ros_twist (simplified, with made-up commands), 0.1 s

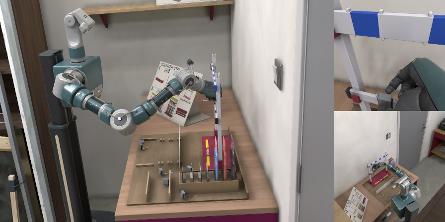R 695 43 257, -8 62 -78, 98 21 7, 12, tips 15 28 125, 15 66 126, 7 44 70, -10 40 63, -21 39 56. Base. Camera 1059 -1730 903, -30 88 -36, 95 29 -8

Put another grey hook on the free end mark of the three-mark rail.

twist: {linear: {x: 0.002, y: 0.000, z: 0.006}, angular: {x: 0.02, y: -0.08, z: 0.00}}
gripper: {position: 0.012}
thumb: {thumb_x: 0.000, thumb_y: 0.000, thumb_z: 0.000}
index: {index_x: 0.000, index_y: 0.000, index_z: 0.000}
middle: {middle_x: -0.004, middle_y: -0.001, middle_z: 0.012}
ring: {ring_x: 0.001, ring_y: -0.002, ring_z: 0.013}
little: {little_x: -0.004, little_y: -0.002, little_z: 0.014}
cmd_vel: {linear: {x: 0.000, y: 0.000}, angular: {z: 0.00}}
